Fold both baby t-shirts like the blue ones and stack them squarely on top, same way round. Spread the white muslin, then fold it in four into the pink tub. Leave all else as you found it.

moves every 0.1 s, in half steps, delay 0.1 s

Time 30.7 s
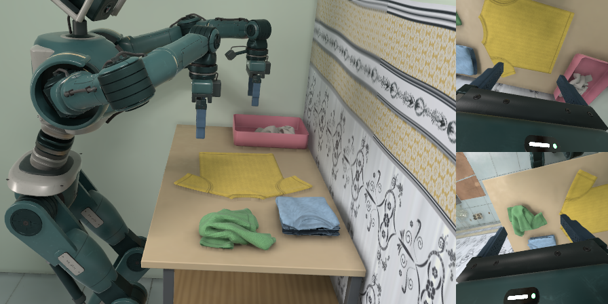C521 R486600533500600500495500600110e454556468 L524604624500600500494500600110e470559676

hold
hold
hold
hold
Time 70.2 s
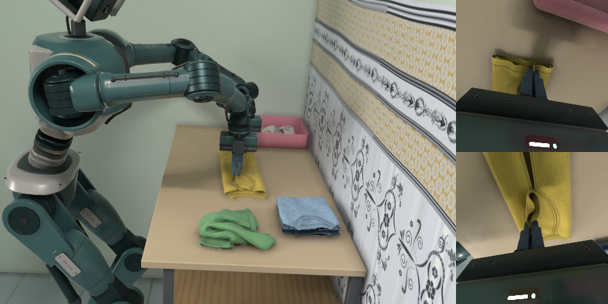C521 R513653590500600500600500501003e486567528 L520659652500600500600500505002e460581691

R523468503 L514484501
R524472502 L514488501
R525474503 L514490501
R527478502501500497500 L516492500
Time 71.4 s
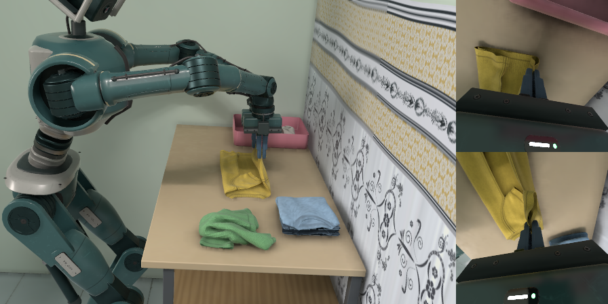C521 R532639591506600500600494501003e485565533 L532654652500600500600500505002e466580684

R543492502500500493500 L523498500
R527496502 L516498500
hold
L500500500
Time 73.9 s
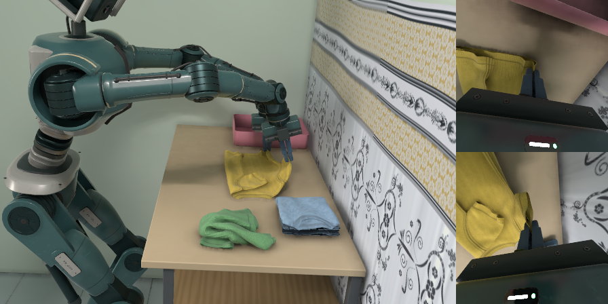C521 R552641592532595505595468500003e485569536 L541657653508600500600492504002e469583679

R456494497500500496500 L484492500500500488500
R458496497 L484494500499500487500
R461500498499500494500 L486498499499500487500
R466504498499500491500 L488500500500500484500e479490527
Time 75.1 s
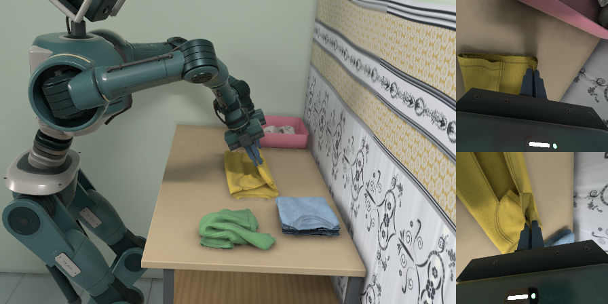C521 R529645591549587505587451500003e483556528 L533655652538592500592462505002e456581695

R467536497500502488500e509532499 L491508501501500483500
R468534498500502488500e508532502 L493508500500500484500
R481520500500500493500
L499502498
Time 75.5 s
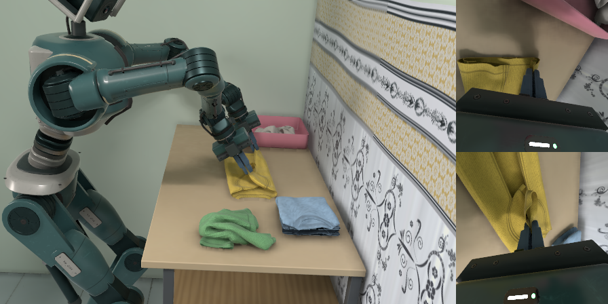C521 R522652591556583505583444499003e485561529 L531657652549587501587451504002e452582698

R500502500
L500500500
R500500500
hold
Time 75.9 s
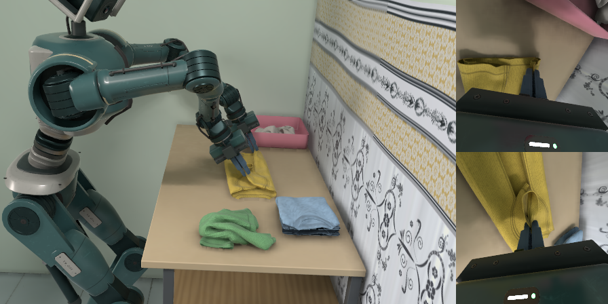C521 R521653591557582505582443499003e485562529 L531657652550587500587450504002e452582699

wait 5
R500506500499500498500 L498502501
R497512499 L497504502
R495512499 L496506500
R495510499500500500510 L497504499500500500510
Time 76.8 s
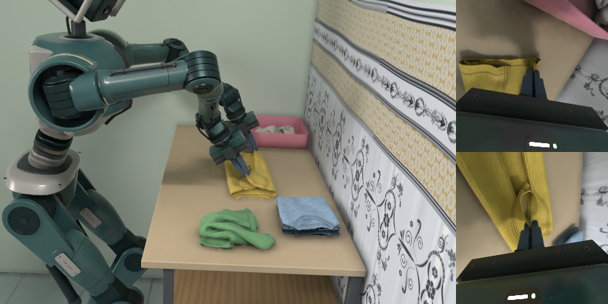C521 R521654591557582505582443500003e485563529 L531657652550587500587450504002e452582699

R494506501500500504506 L496504500501500502506
R494504501501500506513 L496502500500500504506
R494502501500500507500 L495502499500500507500
R493504500500500507515 L495500499501500509512
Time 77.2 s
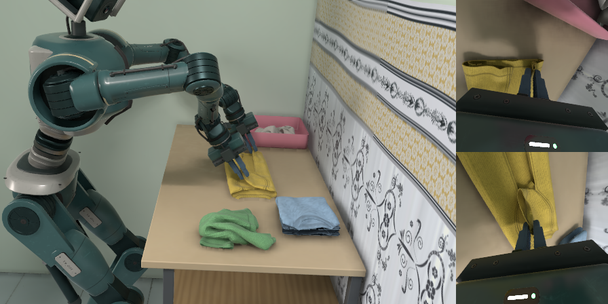C521 R520656591555583505583445500016e485563529 L530658652548588501588452504012e452582699

R491504501501500509500 L493502500501500509500
R490502499501500509500 L491502501499500510500
R486502499497500511500 L488500500499500510500
R481502500497500514500 L486498499500500512500
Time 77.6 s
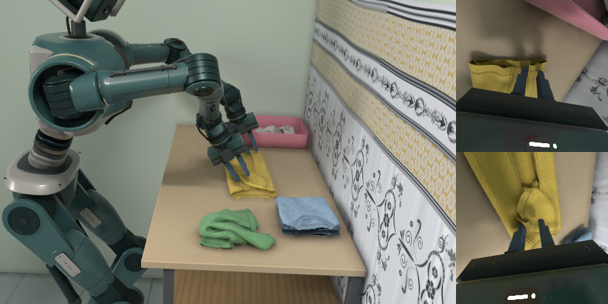C521 R518656591551586505586449500026e485564528 L528659652542591501590458504020e452582698

R477502500496500516500 L483500499499500514500
R474502500496502516500 L483500499500500516500
R474502500495502515500 L484500500500500516500
R474500500495498515500 L488498500501502513503
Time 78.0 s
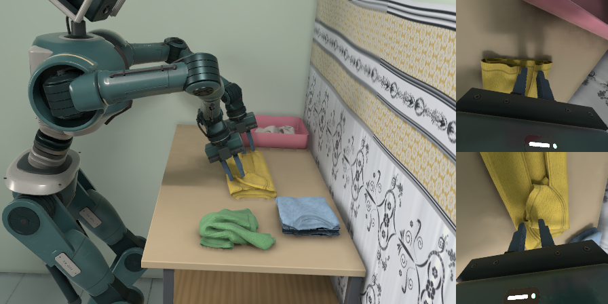C521 R514657591541591502591459500026e485563528 L525658652534594500594466505020e453581698

R477498500492488510500e498492508 L494496501502514511500
R480494503489478502503e496484512 L498492501505526509503
R481488507488472496500 L501486502507532507500
R480482510488470496504 L501480502507534507503
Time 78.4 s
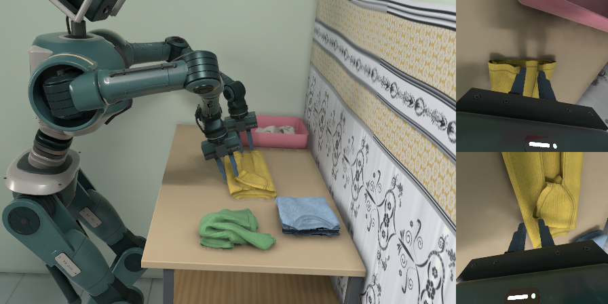C521 R508656591536593500593465512029e485561530 L524657652525597499596475492024e454580697

R481474514488470496500 L501472502505534509500
R483470518486470497500e495484508 L501466502507534507500e507478493
R485466521486470497500e489472521 L504460502507532507500
R484462524488470496503 L507458503507532507505
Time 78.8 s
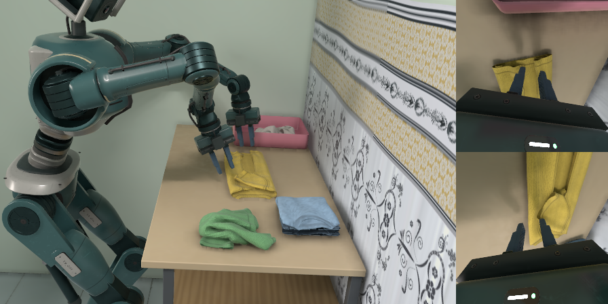C521 R505651594538592500587464533031e484558532 L524652652520598498594480471027e455577696

R484454528488470496500 L507452503508532509500
R486452527488472496500 L508450505508532509500
R489448528488472496500 L511444503507534507500
R489450528488472496500 L512446504504530507500
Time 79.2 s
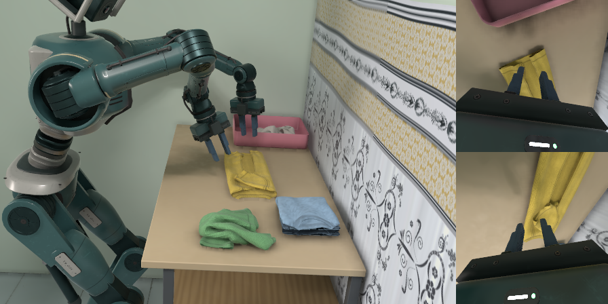C521 R502642599541591500577465554034e481551536 L525642653514599499585488449032e457573694

R494466520492482498500 L508466502503520505500
L504488500501508502503
hold
hold
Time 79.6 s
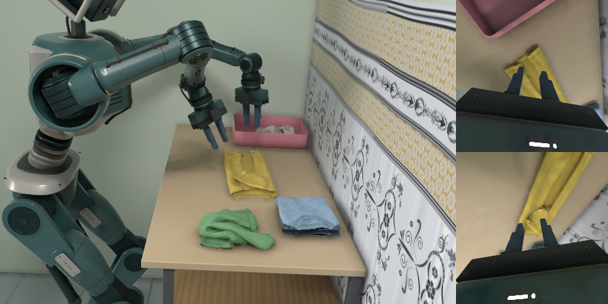C521 R500635603543590500568468565034e479547538 L527635653510599500577492436035e458570692

L498500501
hold
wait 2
B500503500
B500509500
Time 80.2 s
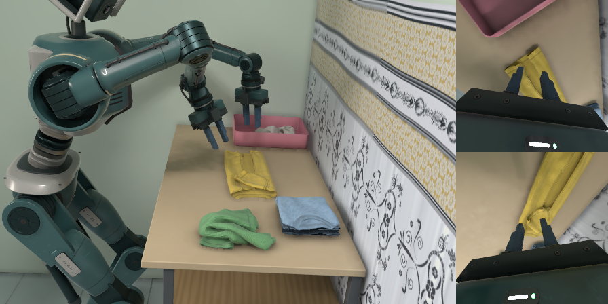C521 R501635603543590500569467565034e479547538 L527635653510599500577492436035e458570693

B500518500
R499500503 B501524500
B501526500
B501522500
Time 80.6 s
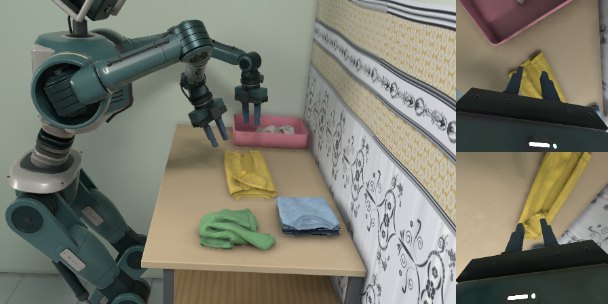C521 R500635609543590501569467565034e479547545 L527635660510599500577492436035e458570699

B500514500
hold
hold
hold
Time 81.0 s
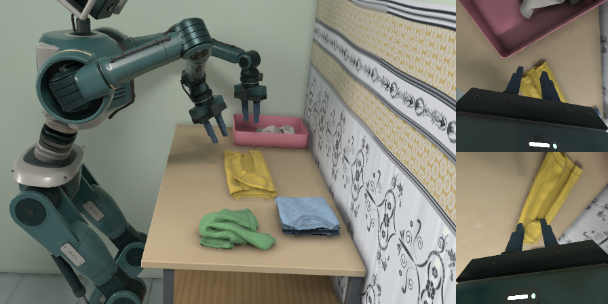C521 R500635616543590500569468565034e478547551 L527635667510599499577492436035e457570705

hold
hold
hold
R504504510496486498500 L502504496500510500500
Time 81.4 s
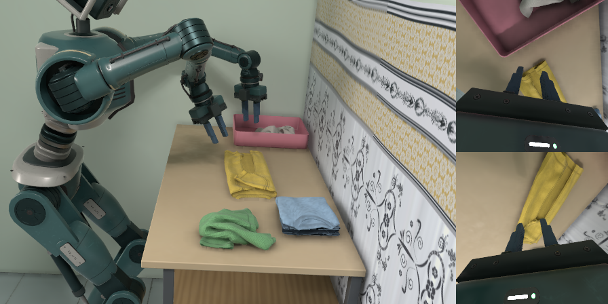C521 R500635615543590500569467565034e478547551 L527635666510599500577492436035e458570705

R507510519490472495500 L502510492503520501500
R509514527487466494500 L504514488503526501500
R511516533487466494500 L506516487503526501500
R513516537487466494500 L508518486503526501500
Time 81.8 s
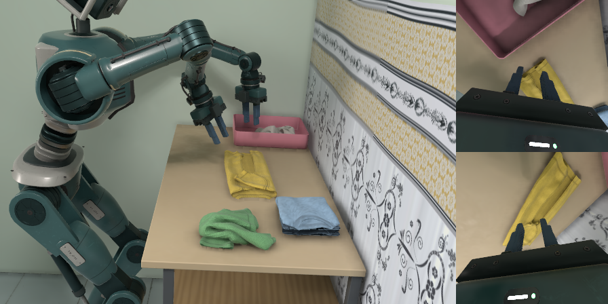C521 R501637619545589502557470577034e478548554 L527637664510600500569493428035e459571704

R513518541487466494500 L507520484503524501500
R514520543490466495500 L506520482503524501500
R514520543490466495500e502532527 L507520481503524501500
R515520544489466493500e506542522 L507522481503526501500
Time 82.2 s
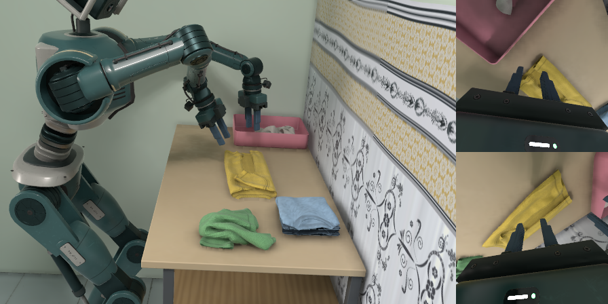C521 R504641627547588505535476590034e478553560 L528641661509600500555495417035e461573702

R515520547489466493500e508550521 L507522481501526502500
R517520546487466494500e508554516 L507522481501526502500
R515520544487466494500e505554516 L507522481503524501500
R514520543490466495500e503552517 L507522484503524501500
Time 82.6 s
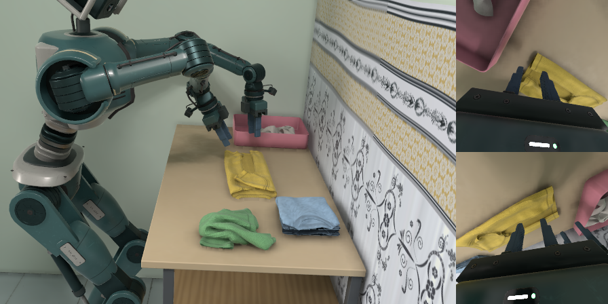C521 R507645636549586510511483598034e479562565 L530645657508600499538496408035e464576698

R513520541490466495500e500546516 L507520484503526501500
R513518537489466493500e499544517 L507518484503526501500
R511516533489466493500e498540515 L505516485503524501500
R512514530489464493500e496526509 L504514488503524501500
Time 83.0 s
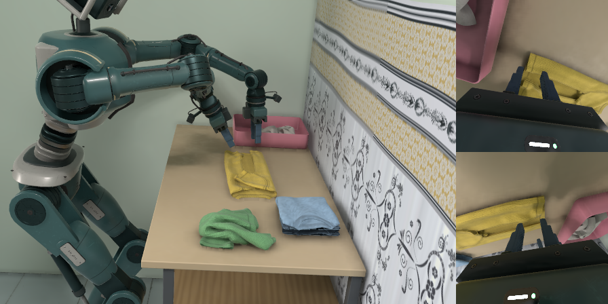C521 R510649645550585514486492599034e480572568 L532649654508600500521498402035e467578695

R508510525490468495500e496516512 L504512491503524501500
R506506513492480495500 L503508493500516500500
hold
R500500500500498500500
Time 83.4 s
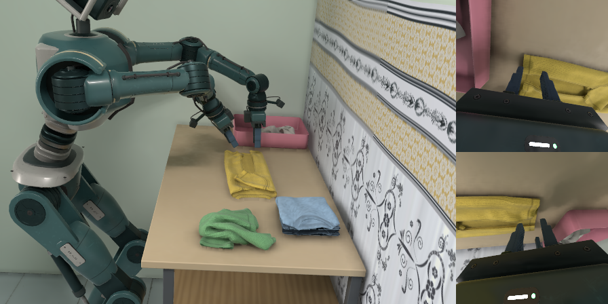C521 R512651650550585519465500594034e479577570 L532652652507600500505500400035e468579693

hold
R500500500
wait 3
L499500498
hold
hold
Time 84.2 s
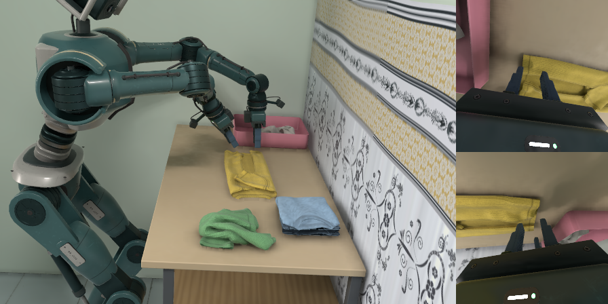C521 R512651650550585519464500593034e479577570 L532652652507600500505500400035e468579693

hold
R500508500 L502510499
R502516499e502520499 L502520499
R504520500e502528496 L500524500e505504492
R504518500e502528496 L501522502e503504493
